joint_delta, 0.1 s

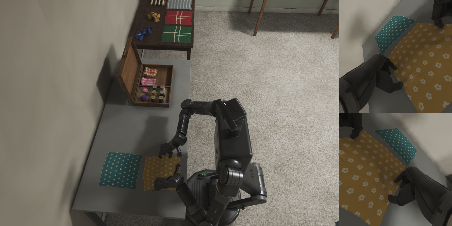R joints 54 32 -79 122 22 -86 72, 396 -52 824, -1 0 -100, 98 18 -1, 27, tips 15 18 125, 15 77 125, 6 44 74, -10 40 66, -21 39 60. L joints 19 35 -32 126 21 -85 33, 405 164 828, -1 1 -100, -98 21 1, 27, tips 15 -18 124, 15 -76 125, 6 -44 74, -10 -40 66, -21 -39 60. Torso joints 291. Base. Camera 286 742 2336, 6 -62 -78, -100 -7 -2

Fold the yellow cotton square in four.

R503499503503504495499499t500499500i500499500m500500499r500500500l500500500 L503501502505504493501499t500500500i500500500m500500500r500500500l500500500 B500500500
